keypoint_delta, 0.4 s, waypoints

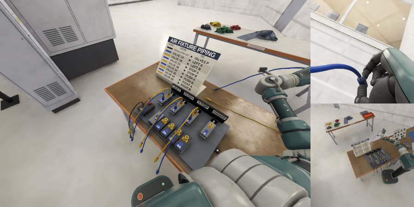R 724 269 372, 96 29 2, 29 -95 -8, 1, tips 16 35 106, 19 59 109, 6 44 67, -10 40 61, -20 37 57. Base. Head -23 50. Camera 1453, 0 77 64, 100 0 0

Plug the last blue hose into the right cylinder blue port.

R501452500500497500498505501t505522485i505476482m500500500r500500501l501500500 B500500500 E500499
